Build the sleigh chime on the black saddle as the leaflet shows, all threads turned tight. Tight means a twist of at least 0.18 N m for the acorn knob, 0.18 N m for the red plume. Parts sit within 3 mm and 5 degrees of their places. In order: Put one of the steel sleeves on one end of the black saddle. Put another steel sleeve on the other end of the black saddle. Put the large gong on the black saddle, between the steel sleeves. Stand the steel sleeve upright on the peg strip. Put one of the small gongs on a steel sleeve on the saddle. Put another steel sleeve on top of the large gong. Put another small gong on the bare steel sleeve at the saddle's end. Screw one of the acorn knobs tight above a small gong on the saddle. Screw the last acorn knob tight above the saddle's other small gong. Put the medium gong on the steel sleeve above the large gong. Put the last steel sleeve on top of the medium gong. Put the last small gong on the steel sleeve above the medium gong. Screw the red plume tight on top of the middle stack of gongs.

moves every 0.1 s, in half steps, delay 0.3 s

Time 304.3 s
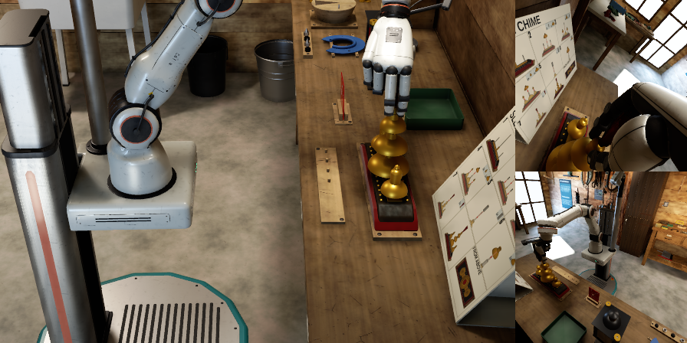C535 R574705605501600500474500403015t520547676i534583678m508584677r485561579l469559572e473641618

hold
Rt503516495m500493497
R497498500501498501500t501507498i499496499m500497499
Rt500499500i500501500m500501500
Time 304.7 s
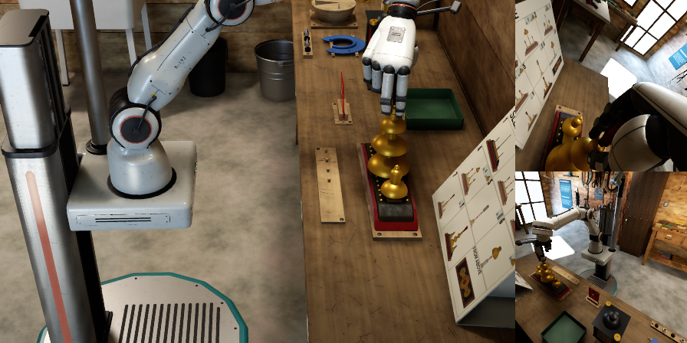C535 R574705605500600499464500407015t521547676i534583678m508584677r485561579l469559572e479645619

R497498500501492499500t500499500i500501500
R497498500501484499500t500499500i500501500m500501500
R497496500500464500500t500498500i500502500m500502500
R497498500500442500500t500496500i500503500m500504500
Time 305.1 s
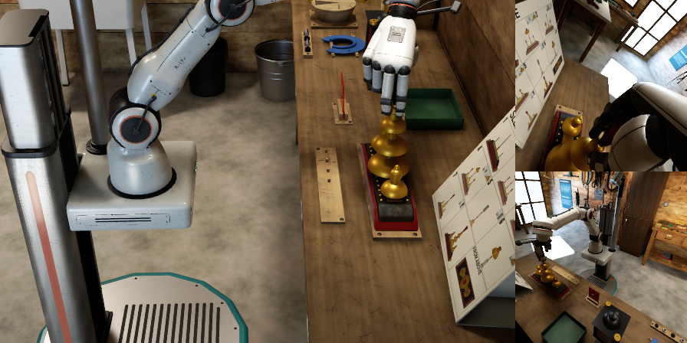C535 R574705605500600500465500406018t520546676i534585678m508586678r485561579l469559572e479645619

R496496498499428499500t500494500i499507499m500506500r501497504l501498505
R497496500500420497500t501497500m501505500r500497509l500498505
R496496501501414499500i499503500m501502500r500497509l501498508
R496496501500414497500r500500503
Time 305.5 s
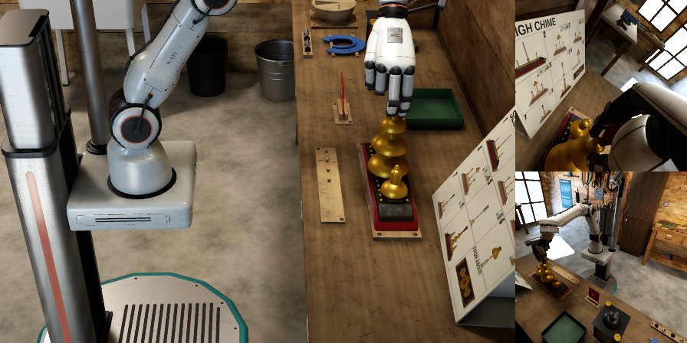C535 R573705605499600500497500400025t521542676i535588678m508589678r485561580l469559572e471639618

R496496498502414496500r500500503l500501504
R496496498502414496500r500500503l500500502
R497496497502420496500l500500502
R497496497500430497500r500500503
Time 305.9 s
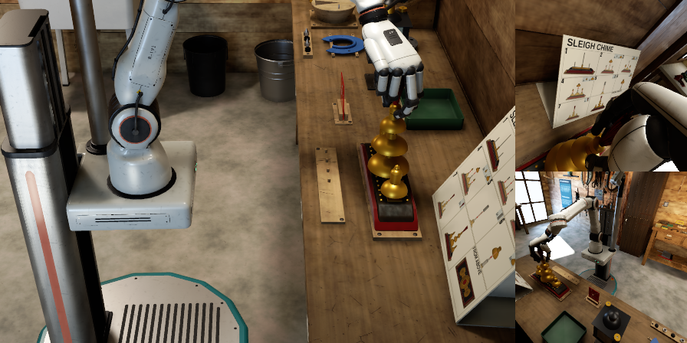C535 R573705605498600500556501417031t521540676i533592678m509592678r486558588l469556581e452629613

R497498497500438497500l501499501
R497496497503442497500l501499501
R496496496503448497500l501499501
R499498496501450499500
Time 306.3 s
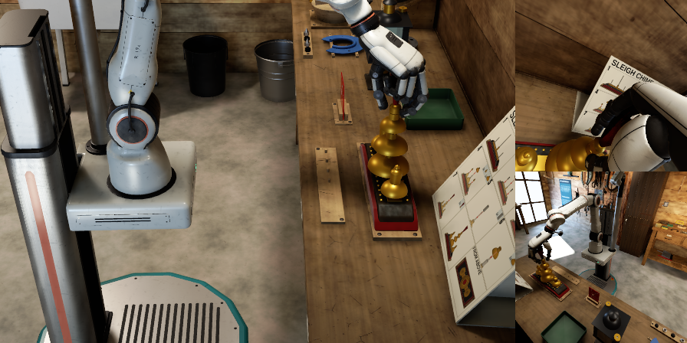C535 R573705605498600499592501461031t521540676i533592678m509592678r486557593l469557583e440626609

R497498497501450499500
R500498497501450499500
R499498496501448499500
R500500497503448500500
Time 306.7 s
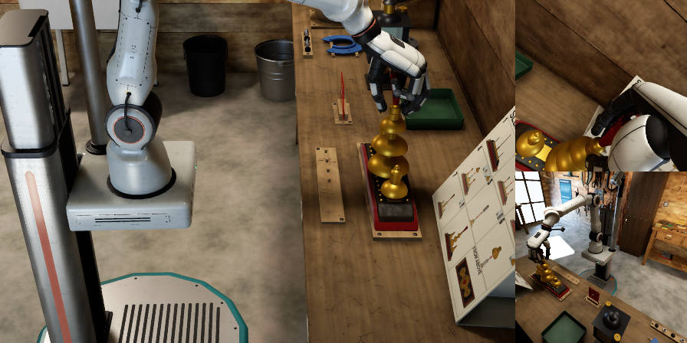C535 R573705605499600499600501500031t521540676i533592678m509592678r486557593l470555584e438625607

R499498499503444500500
R499500499503438500500
R499498499503432500500
R499500499501426501500
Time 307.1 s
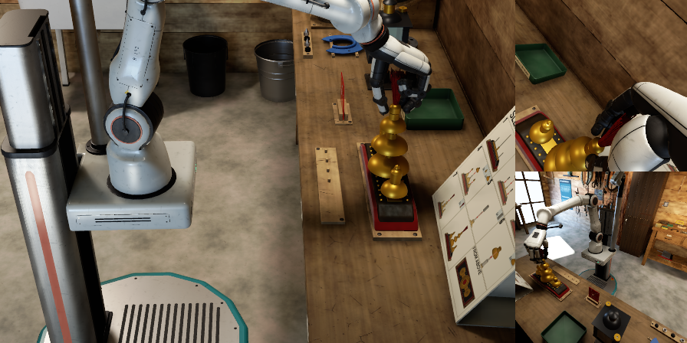C535 R573705605500600499593501538031t521540676i533592678m509592678r486557593l470555584e442626605

R499500499501422501500
R500500497501416501500
R499500499501420504500
R499500499501432504500
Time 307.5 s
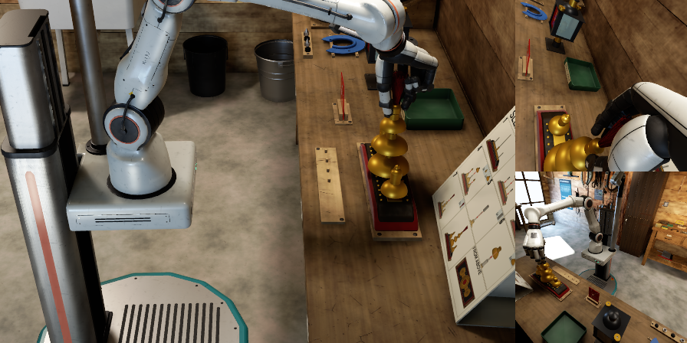C535 R573705605501600499561500580031t521540676i533592678m509592678r486557593l470555584e454630601

R500500500501450504500
R499500501501474504500
hold
hold
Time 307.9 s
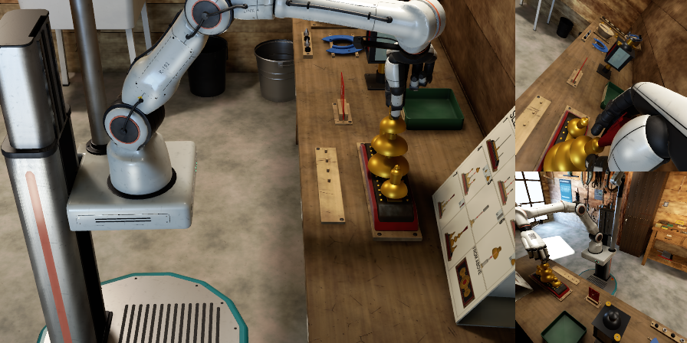C535 R573705604501600500511500599031t521540676i533592678m509592678r486557593l470555584e472640596

hold
R497498500500502500500t500502500i500497500m500497500
Rt500504500i500495500m500495500
R497498500500504500500i500495500m500495500
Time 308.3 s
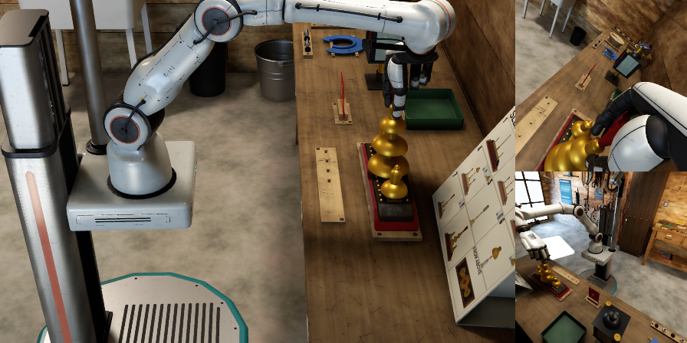C535 R573705605500600500504500600031t521540676i533592678m509592678r486557593l470555584e477644595

R497498500500504500500t500503500i500495500m500495500
R497498500500504500500t500503500i500495500m500495500
R497498500500504500500t500498500i500495500m500499500
R499498499500506500500t500503499i500498499m500498499
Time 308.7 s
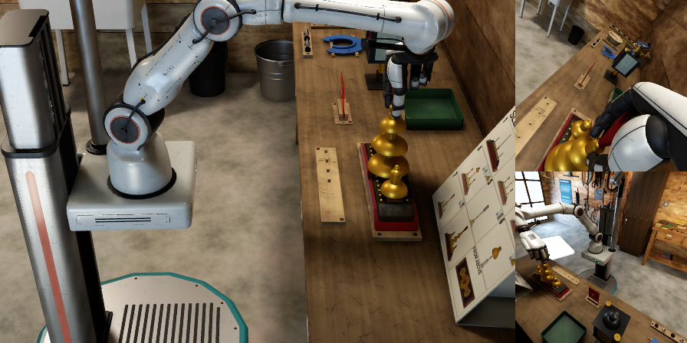C535 R573705605500600500506500600022t522544676i533587678m509587678r486557593l470555584e476644595

R499500499500514500500t501512497i499496498m500495498r500500497l500501497
R497500497500542497500t502519495i499493497m499492496r500500496l501500496
R496498498500568497500t502516496r500500496l501501496
R497496500500580497500t502517495i498492497m499491496r500500496l501501496
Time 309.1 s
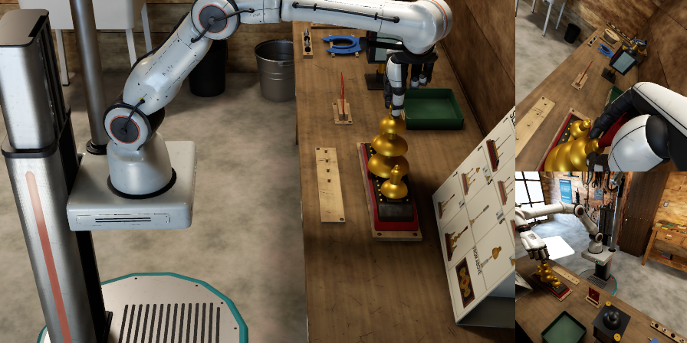C535 R573705605499600500510500599020t521544676i534584678m509585678r486557593l470555584e475643595

R497496500500584497500i498491497r500500496
R497496500500580497500m500491496r500501496l500501497
R497496500500574497500r500501496l500501497
R497496500499566496500
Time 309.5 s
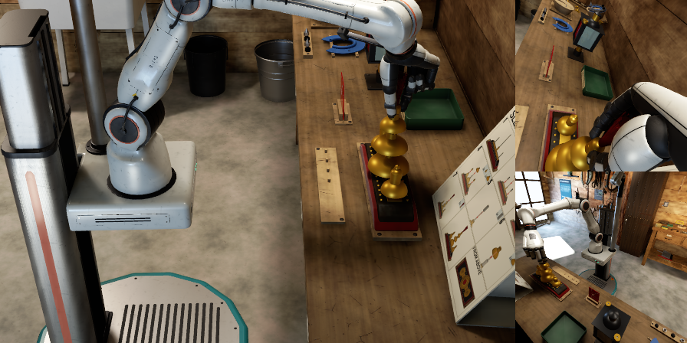C535 R573705605499600500557501582017t521546676i534584678m508585678r486557588l470557579e462634598

R497496500497558497500r499501496l500501497
R497496500497554497500
R497496500499554499500
R497496500499550499500r500502498l500501499
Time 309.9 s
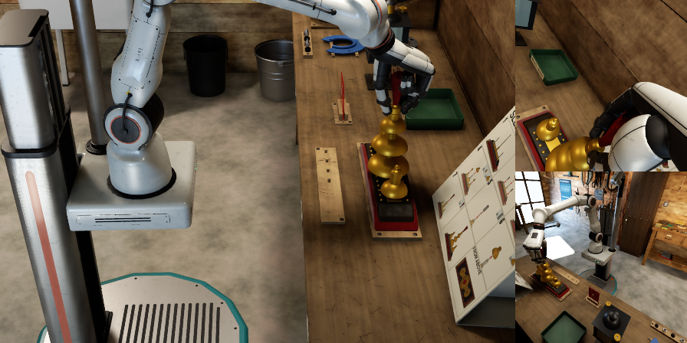C535 R573705605499600501591501542017t521546676i534584678m509585678r486558583l470558575e446627603

R499496501497548500500
R499496501497548500500
R499496501499552499500
R499496501499552499500
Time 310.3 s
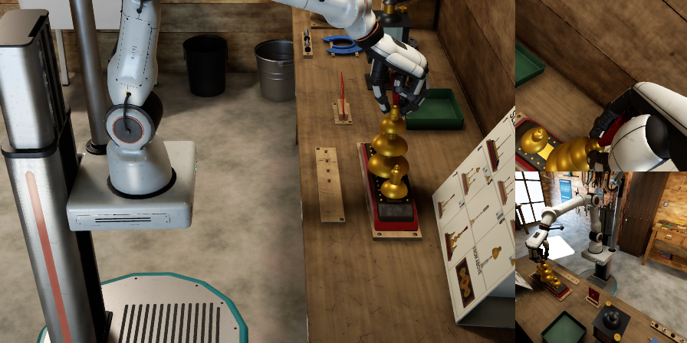C535 R573705605499600501600501504017t521546676i534584678m509585678r486560580l469560573e439626606

R499496501497552500500
R499496501499560501500
R499498501499572501500
R499498501499580501500
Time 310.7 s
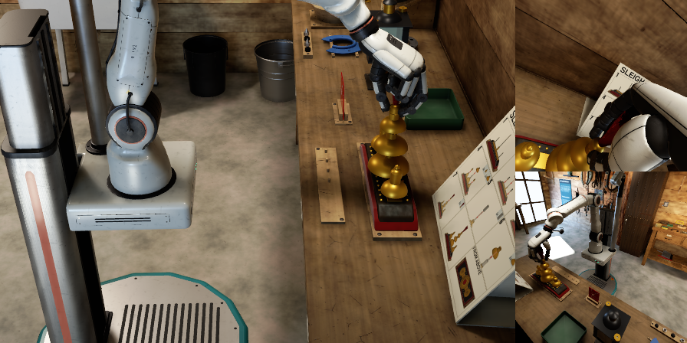C535 R573705605500600501594500465017t521546676i534584678m509585678r486560580l469560573e437625608

R499498501497584503500
R500498500497586503500
R499498499498586504500
R499498499500582503500
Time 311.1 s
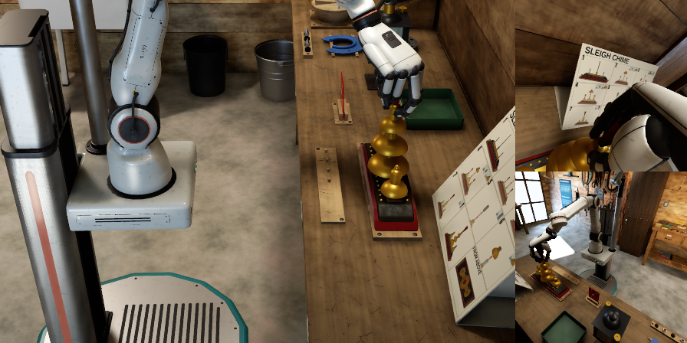C535 R573705605501600501562500422017t521546676i534584678m509586678r486560580l469560573e445627611

R499498499500582503500
R497498500500576503500t504517495r500501499
R497498500501562504500
R497498500501544504500
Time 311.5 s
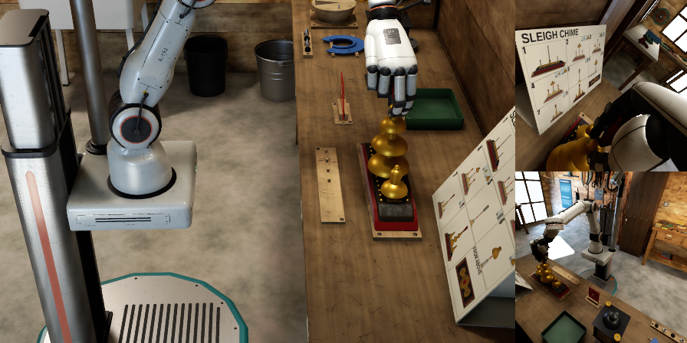C535 R573705605501600500504500400017t521546676i534584678m509585678r486560580l469560573e462634616

R497498500501520501500
R497498500501506501500
Rt503515495i498492497
Rt502514496i498493498m500492497
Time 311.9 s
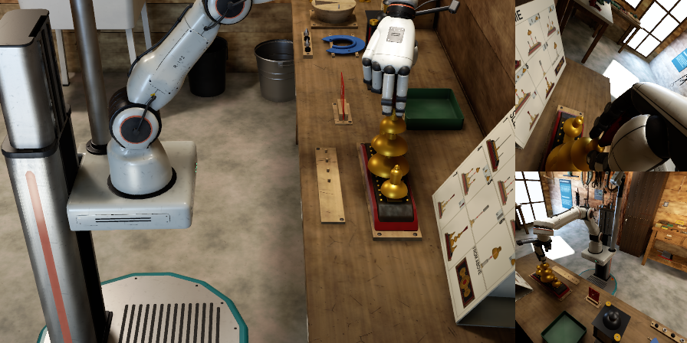C535 R574705605501600500464500407017t521546676i534584678m509585678r486561579l469560572e478644619

Rt501507498i499496499m500496498
R497498500500498500500t500501500i500499500m500499500
R497498500500494500500t500499500i501500500m500501500
R497498500500488500500t500499500i500501500m500501500
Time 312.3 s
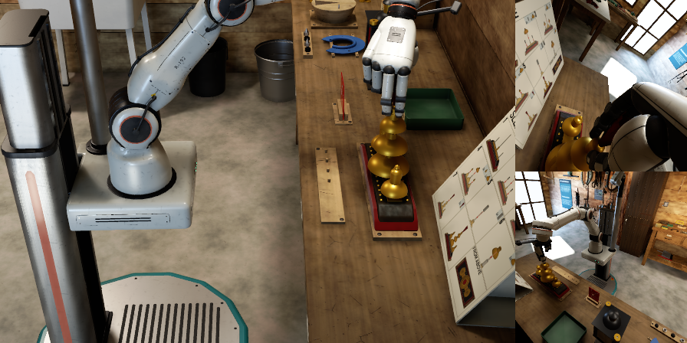C535 R574705605500600500464500407017t522546676i533584678m509585678r486561579l469560572e479645619

R497498500500474500500t500498500i500502500m500502500
R497498500500450500500t500498500i500502500m500502500
R497496500501430499500t500497500i500503500m500503500
R497496500501418499500t500499500i500503500m500503500r500499501l500499501
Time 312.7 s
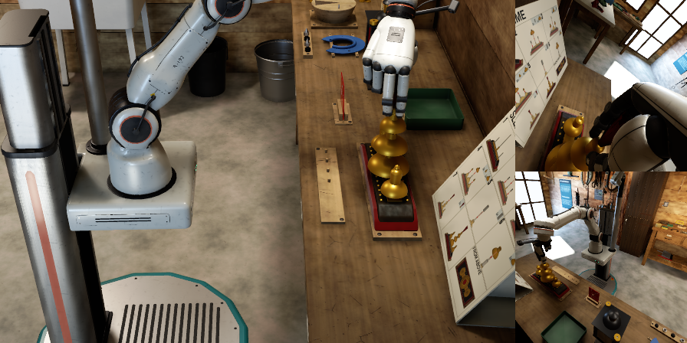C535 R574705605500600500470500404021t522544676i534586678m509587678r486561579l469560572e478644619

R496496498500416497500i500503500r500499502l500499502
R496498498500416497500t500499500i500502500m500502500r500497509l501497507
R497496500500414497500r500499507l501498504
R496496498502416496500r500499504l502497505
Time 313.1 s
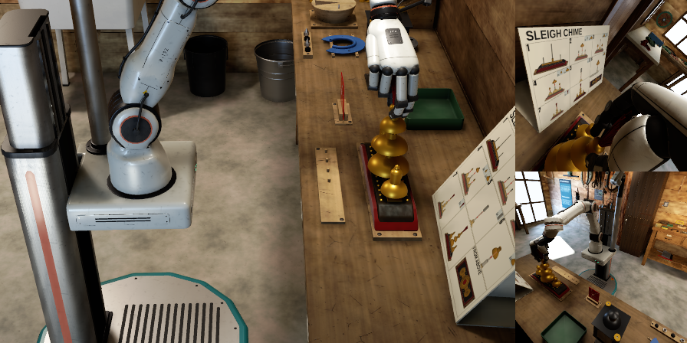C535 R573705605498600500522500403027t522542676i534590678m509591678r486560580l468559573e463634616

R496496498502420496500r500500503l501498504
R496496498502426496500
R496496498502434496500r500500503l500500503
R497496497501440499500r500500503
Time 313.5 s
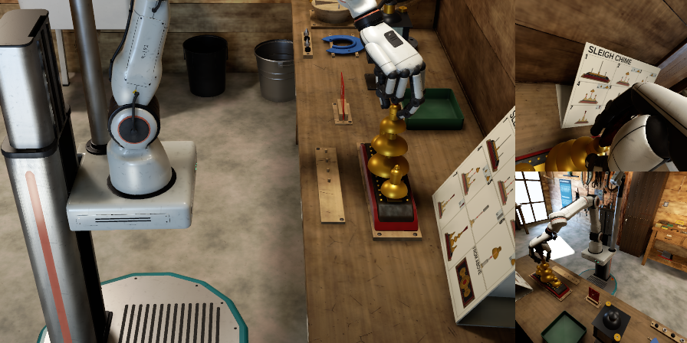C535 R573706605498600500575501434030t521541676i534591678m509592678r486558587l470555580e446627611

R499496496501446499500r499500503l500500502
R499498496503450497500
R499498496503450497500r500499502
R499496496501448499500
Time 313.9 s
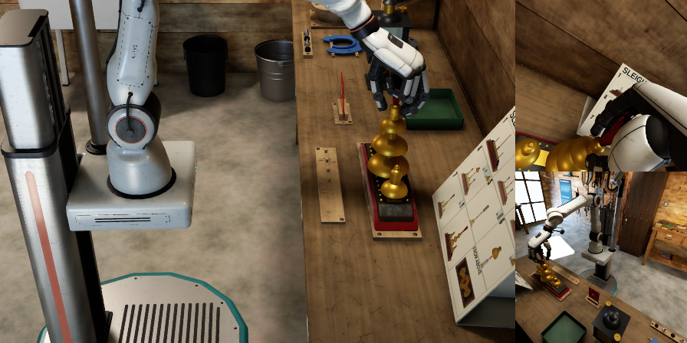C535 R573705605498600499597501477030t521541676i534591678m509592678r486558592l470555583e438625608

R499498496501448499500l501501500
R499500499501450499500
R499498499501446499500
R499498499503442500500
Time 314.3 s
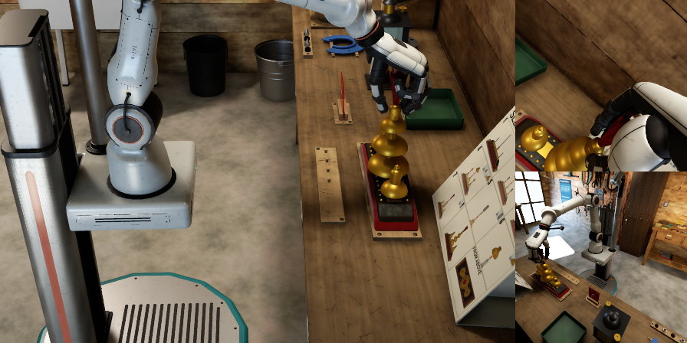C535 R573705605499600499599501516030t521541676i534591678m509592678r486557594l469555584e439626607

R500498497503436500500
R499500499501430501500
R499500499501424501500
R499500499501418501500
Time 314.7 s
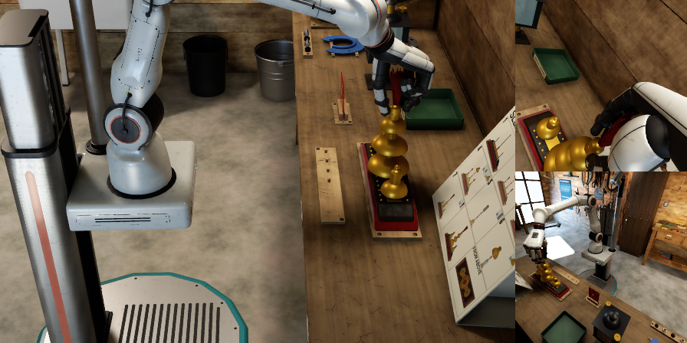C535 R573705605500600499584500554030t521541676i534591678m509592678r486557594l470556584e446627604

R499500499503418503500
R500500500501430504500
R500500500501446504500
R497500500501470504500
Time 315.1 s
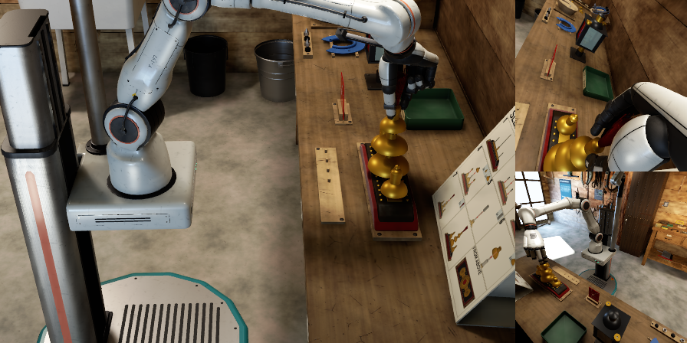C535 R573705605502600499540500592030t521541676i534591678m509592678r486557594l470556584e461634598

hold
R497498500
R499498501500500500500
hold
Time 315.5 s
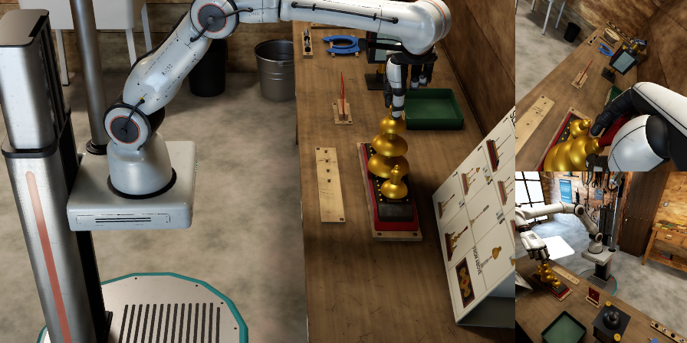C535 R573705605500600500508500600030t521541676i534591678m509592678r486557594l470556584e475642595

hold
Rt500501501i500497500m500498500
R497498500500502500500t500504501i500494500m500495500
R497498500500504500500t500505500i500494500m500495500
R497498500500504500500t500506500i499494500m500495500
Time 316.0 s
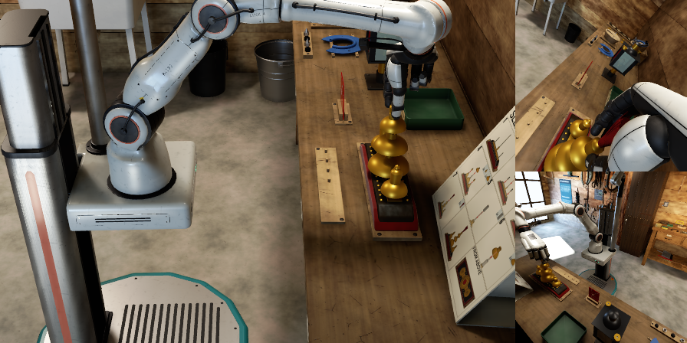C535 R573705605500600500508500600030t521541676i534591678m509592678r486557594l470556584e475643595

R499498499500504500500t500501500i499493500m500495500
R499498499500504500500i500499500m500495500
R499500499500508500500t500504499i500496499m500499500
R497500497500516500500t501512497i499493497m500497498r500500498l500500499
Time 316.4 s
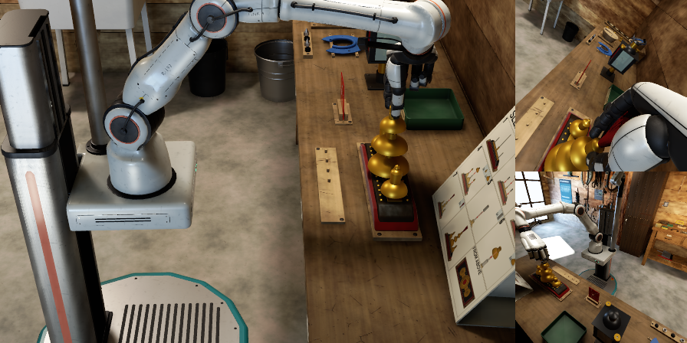C535 R573705605500600500511500599020t521545677i534585679m509586678r486557594l470556584e475642595

R496498498500542500500t502519494i498490496m500494496r500500496l500500496
R497498500499568499500t502520494i497489496m499492496r500500496l501501496
R497498500500582497500t503521494i497488496m499491496r500500496l501501496
R497496500500584497500i497487496r500500496l501501497
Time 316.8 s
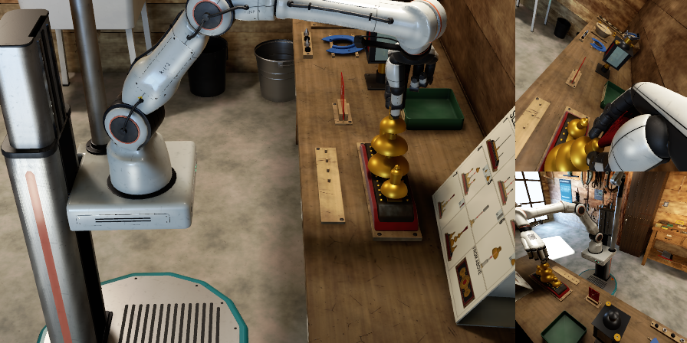C535 R573705605499600500521500598017t521546677i535584679m509585678r486557593l470556583e473641596

R497496500499578496500r500500496l501501497
R497496500499570496500r500501496l500501497
R497496500499564496500r500501496l500501497
R497496500497558497500
